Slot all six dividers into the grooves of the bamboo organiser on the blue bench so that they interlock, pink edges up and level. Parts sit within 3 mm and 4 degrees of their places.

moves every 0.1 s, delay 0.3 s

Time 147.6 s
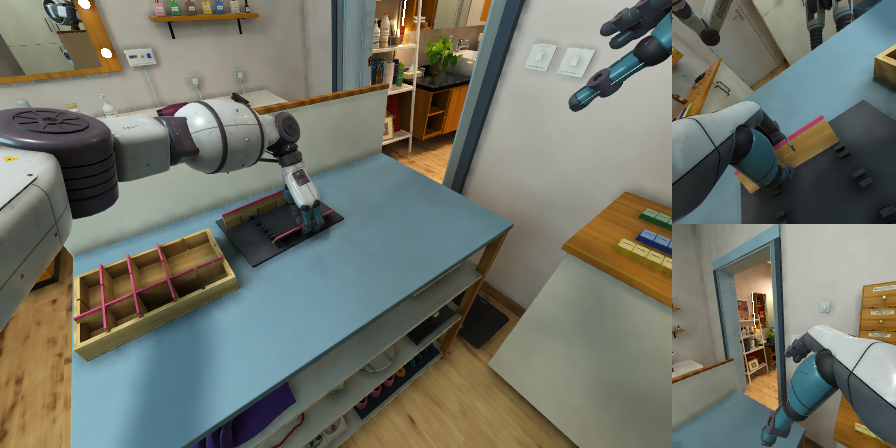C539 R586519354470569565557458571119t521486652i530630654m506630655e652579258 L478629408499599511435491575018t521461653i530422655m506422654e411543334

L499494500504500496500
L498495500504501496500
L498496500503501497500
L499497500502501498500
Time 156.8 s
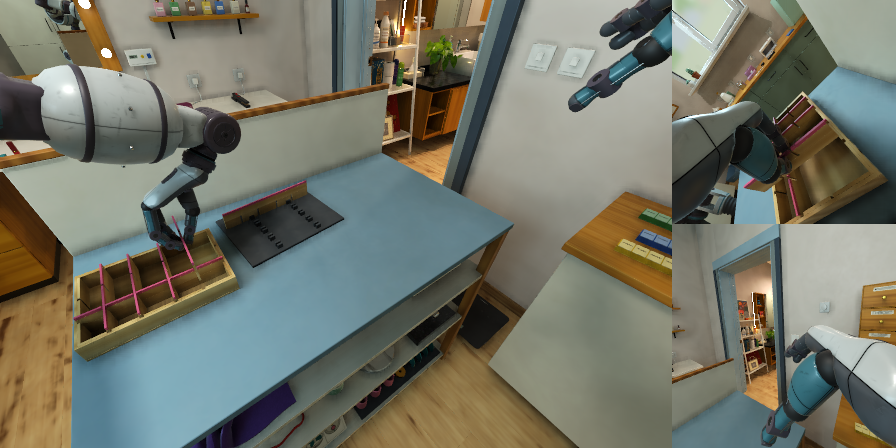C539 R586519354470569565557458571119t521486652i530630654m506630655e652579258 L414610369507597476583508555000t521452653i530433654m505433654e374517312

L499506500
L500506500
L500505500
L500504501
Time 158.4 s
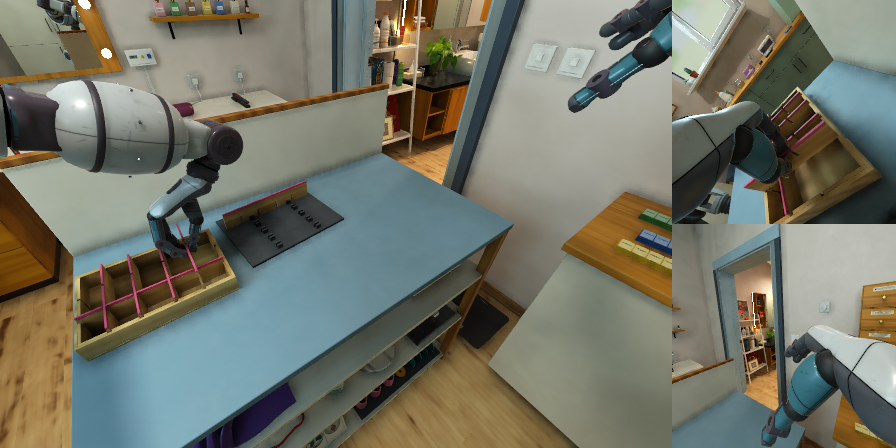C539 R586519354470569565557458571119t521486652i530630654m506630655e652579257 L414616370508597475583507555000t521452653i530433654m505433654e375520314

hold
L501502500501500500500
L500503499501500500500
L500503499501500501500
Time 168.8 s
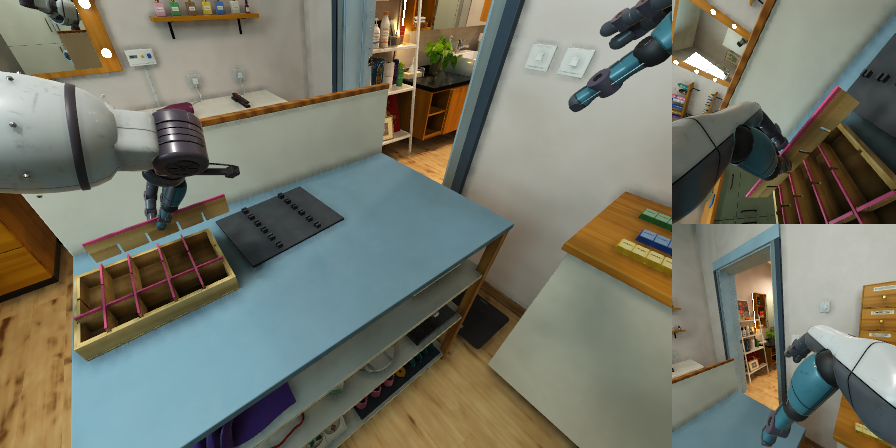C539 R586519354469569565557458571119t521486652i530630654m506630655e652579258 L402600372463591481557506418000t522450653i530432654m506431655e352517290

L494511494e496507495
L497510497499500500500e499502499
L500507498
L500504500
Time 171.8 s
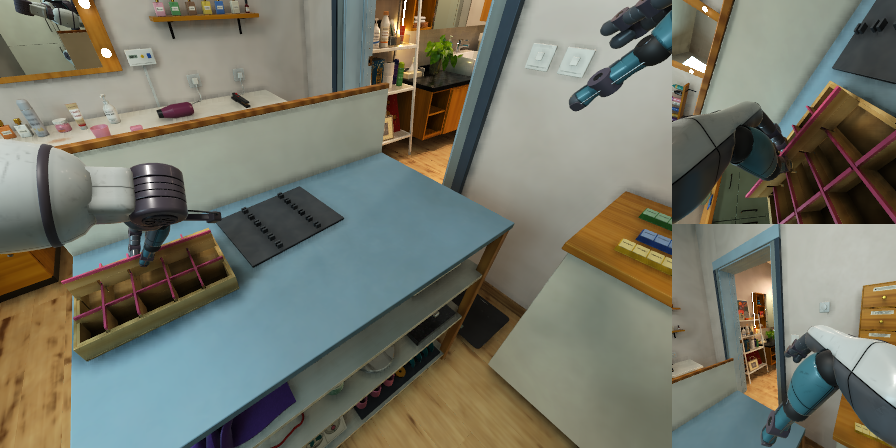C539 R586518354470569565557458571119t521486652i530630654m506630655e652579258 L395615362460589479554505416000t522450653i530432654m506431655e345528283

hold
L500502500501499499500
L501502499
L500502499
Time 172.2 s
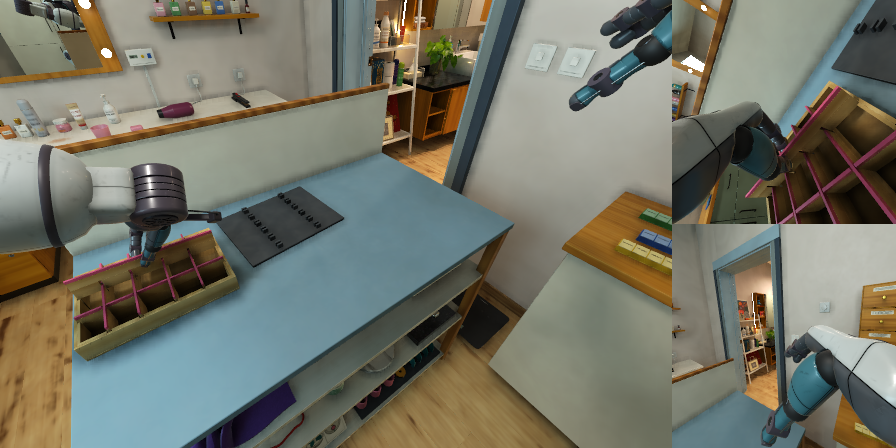C539 R586518354470569565557458571119t521486652i530630654m506630655e652579258 L395616362461590479554504416000t522450653i530432654m506431655e345528283

L499503500500501499500
L499504500
hold
hold
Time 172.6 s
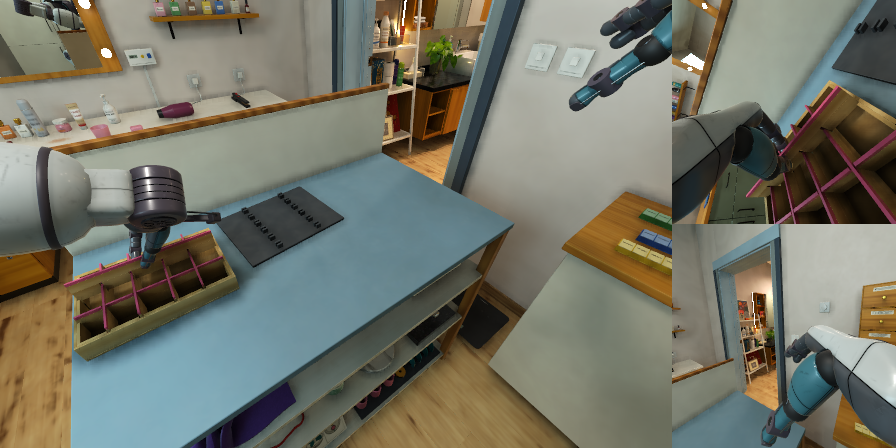C539 R586518354470569565557458571119t521486652i530630654m506630655e652579258 L395617362462590480555505416000t522450653i530432654m506431655e344529282

hold
L500504500
L500509500499500501500
L500511500
Re500501500 L500510501e501509503
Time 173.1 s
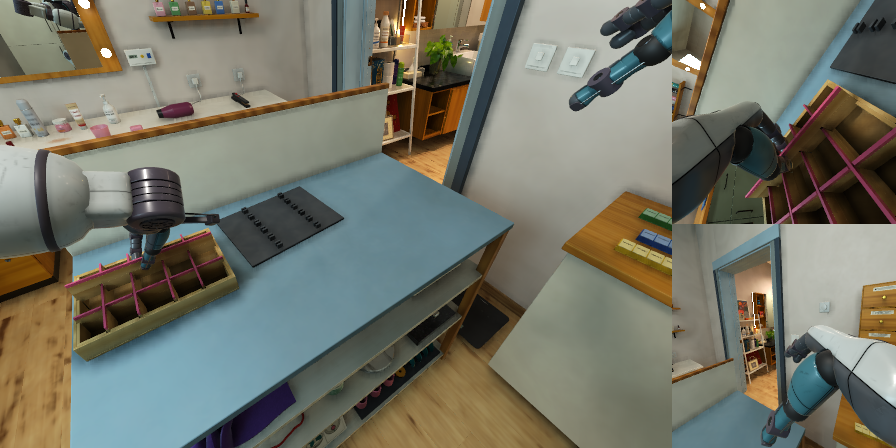C539 R586518354470569565557458571119t521486652i530630654m506630655e652579258 L394617362462590480554504416000t522450653i530432654m506432655e344529282

L500509500
L499509500
L500507500
L500506500
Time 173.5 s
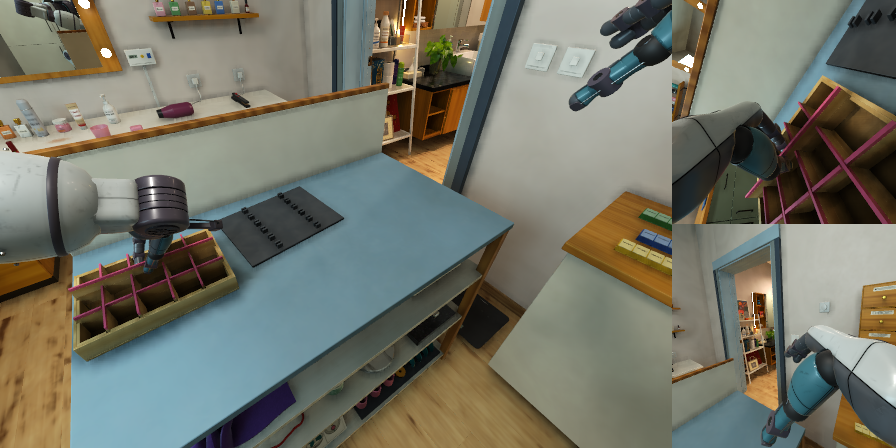C539 R586518354470569565557458571119t521486652i530630654m506630655e652579258 L394622362461590479554504416000t522450653i530432654m506432655e345531283

L500505500
L500505500
hold
L500504501
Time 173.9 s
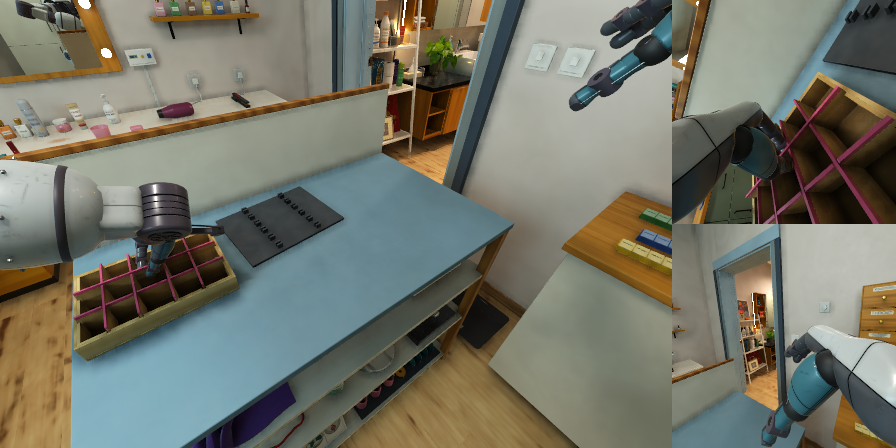C539 R586518354470569565557458571119t521486652i530630654m506630655e652579258 L394625362462590479554504416000t522451653i530432654m506432655e345533284

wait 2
Lt501490497i500506498m500504498
L500503500t500501500i500501500m500501500
L500502500i500499500m500499500
hold
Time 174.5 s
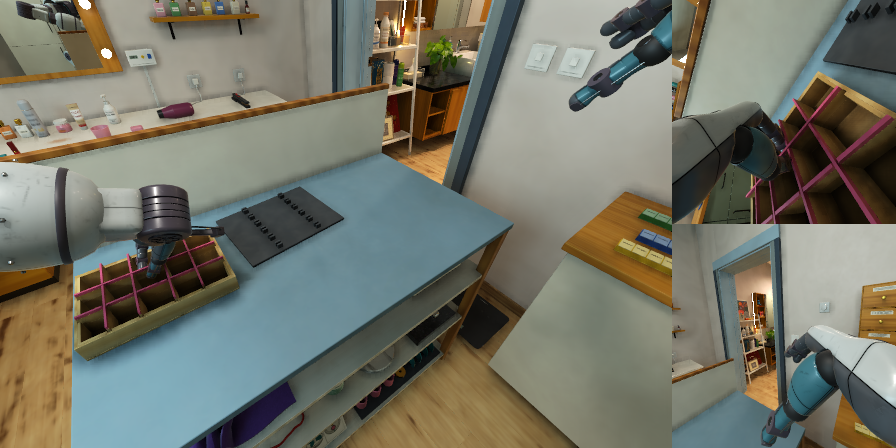C539 R586518354470569565557458571119t521486652i530630654m506630655e652579258 L394625362462590480554505416000t522451653i530432654m506432654e345533284

L501501500t500500499i500499500m500499500
L501500500i500498500m500498500
L501496501t500505500i500494500m500495500
L500491501t500510500i500489500m500492500
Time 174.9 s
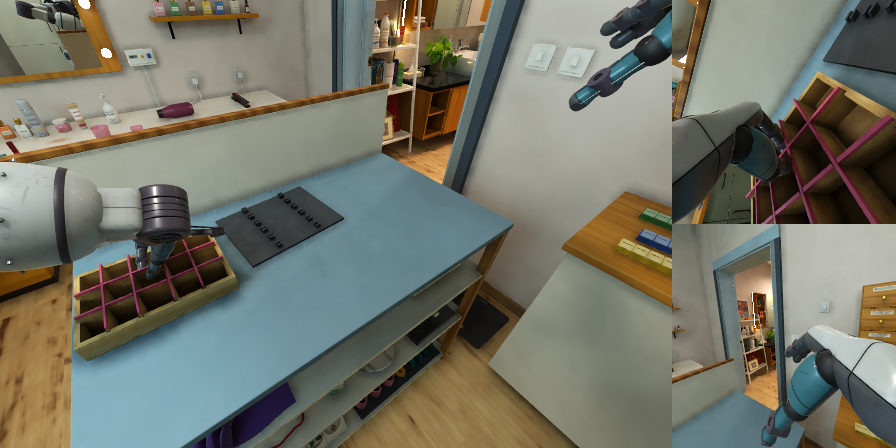C539 R586518354470569565557458571119t521486652i530630654m506630655e652579258 L394625362462590480554504416002t522453654i530431654m506430655e345533284

L501481499t500512500i500484500m500490500
L501470497501500500500t500511500i500486500m500489500e495492492
L502459491507501499500t500510500i500490500m500489500e489492479
L504454484513502497500t500510500i500492501m500489500e482498467
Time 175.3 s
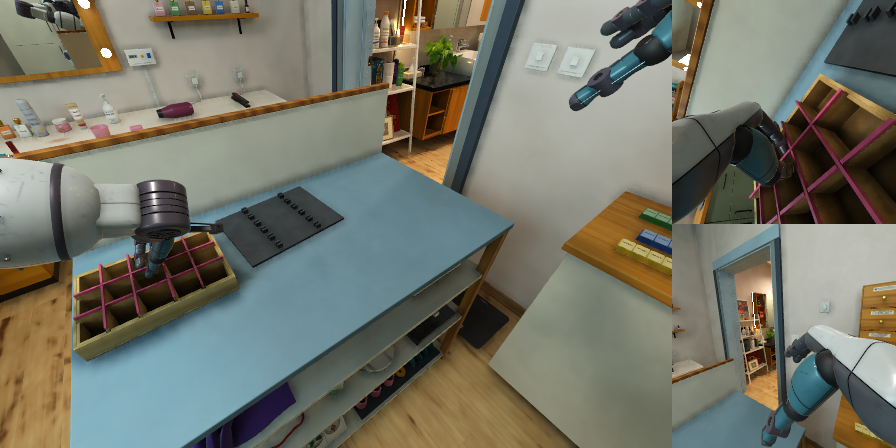C539 R586518354470569565557458571119t521486652i530630654m506630655e652579258 L394622361462590479554504416016t522460653i530423654m506424655e345533283

L505454477518502496500t500509500i500493501m500492500e479506459
L506457474520502495500i500497500e480510456
L506466475517502496500e484510462
L506473479512502497500
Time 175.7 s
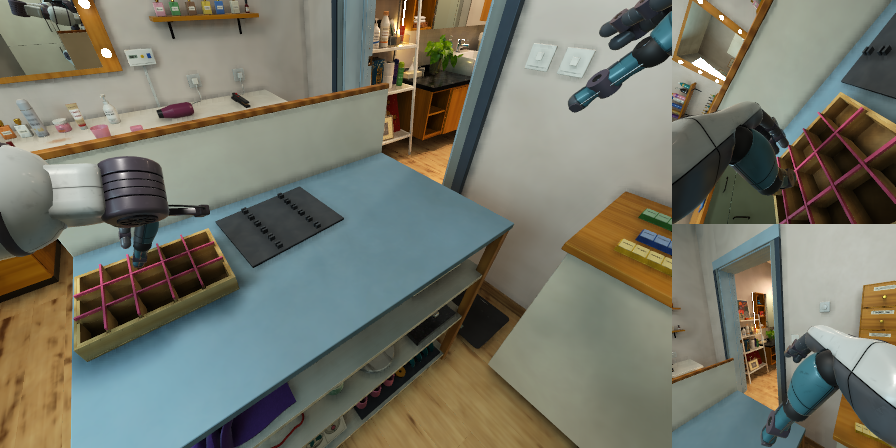C539 R586519354469569565557458571119t521486652i530630654m506630655e652579257 L396604358464593493553514416043t521473653i530408655m506410655e339531274

L505483486507501499500t500501500
L503490492504500499500
L501496497
L500499499500500500500
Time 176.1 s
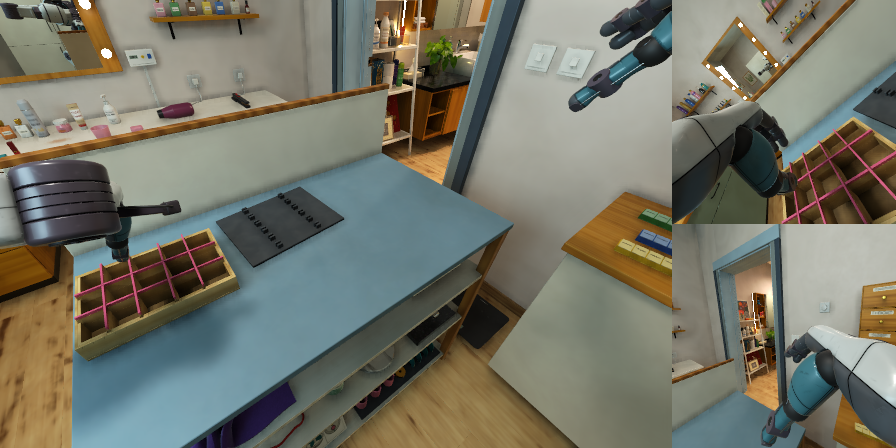C539 R586519354469569565557458571119t521486652i530630654m506630655e652579258 L399590349470594516551530420049t521477653i530407654m506407655e332535257

hold
hold
hold
hold
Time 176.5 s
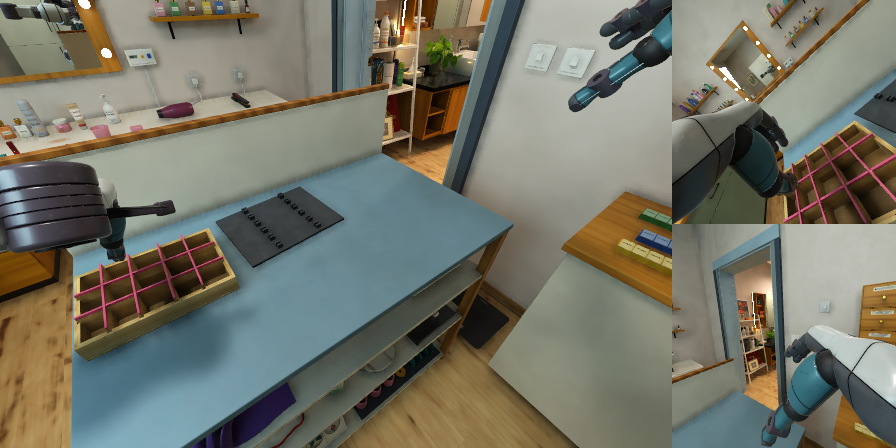C539 R586519354470569565557458571119t521486652i530630654m506630655e652579258 L399588347470594518552532421050t521477653i530407654m506407655e331536255

hold
hold
hold
hold
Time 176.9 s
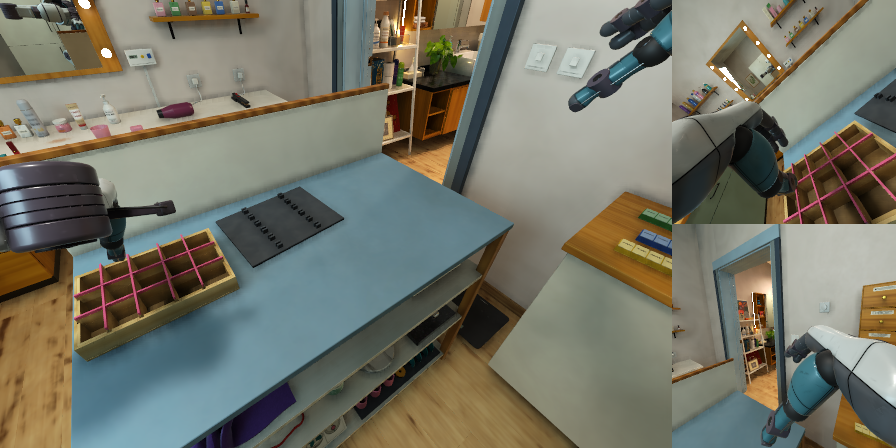C539 R586519354470569565557458571119t521486652i530630654m506630655e652579258 L399588347470594518552532421050t521477653i530407654m506407655e331536255

hold
hold
hold
hold
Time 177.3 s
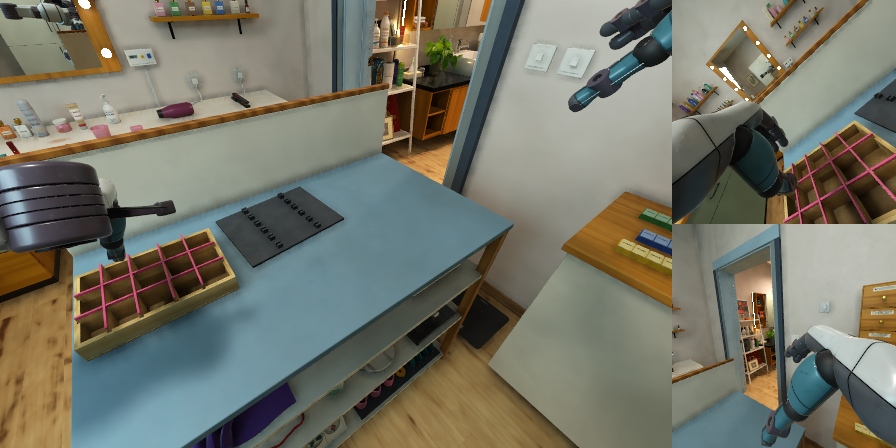C539 R586519354470569565557458571119t521486652i530630654m506630655e652579258 L399588347470594518552532421050t521477653i530407654m506407655e331536255

done
